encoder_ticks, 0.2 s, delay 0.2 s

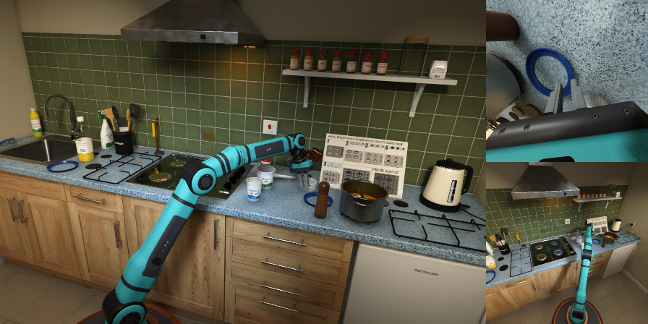R joints 17 30 58 -20 86 -17, 908 -345 68, 0 -35 -94, 0 94 -35, 16. Base. Camera -440 -897 720, 77 53 -36, 58 -81 3
2247,2392,2707,1826,3022,1854,16,0,0,2048

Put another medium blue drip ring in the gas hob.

2248,2390,2766,1824,2969,1875,16,0,0,2048
